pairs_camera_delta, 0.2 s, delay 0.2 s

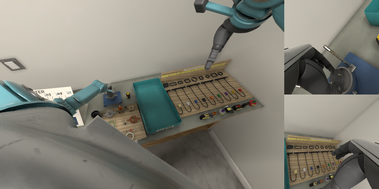R 225 -123 350, 0 61 79, 55 -66 51, 96, tips 15 -12 123, 21 106 124, 4 106 125. L -257 -7 891, 1 63 77, 6 77 -63, 20, tips 15 -23 124, 15 -70 125, 7 -45 63. Base. Camera 781, 0 -61 -79

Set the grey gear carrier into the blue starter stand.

L: position x=+0 y=+5 z=+6 grip=-15 thumb thumb_x=+0 thumb_y=-8 thumb_z=-2 index index_x=+1 index_y=+7 index_z=-1 middle middle_x=+0 middle_y=+0 middle_z=+0 | base forward=+0 left=+0 turn_left=+0.0
